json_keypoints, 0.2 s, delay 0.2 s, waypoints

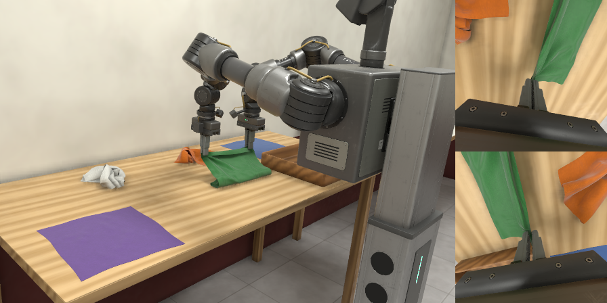R 585 -146 903, 0 0 -100, 100 -3 0, 7. L 600 82 909, 0 0 -100, -100 3 0, 2. Base. Camera -481 1079 1346, 67 -69 -28, -70 -71 7
{"right": {"points": [585.0, -145.3, 1023.2, 571.8, -145.3, 903.2, 598.3, -146.1, 903.2]}, "left": {"points": [600.3, 82.4, 1029.4, 588.9, 82.5, 909.4, 611.1, 81.8, 909.4]}, "base": [0.0, 0.0, 0.000]}

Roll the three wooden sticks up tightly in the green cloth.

{"right": {"points": [595.2, -146.2, 1005.0, 582.8, -146.2, 884.9, 609.8, -147.1, 885.2]}, "left": {"points": [611.5, 82.8, 1009.2, 601.4, 82.5, 889.2, 622.2, 81.8, 889.2]}, "base": [0.0, 0.0, 0.001]}
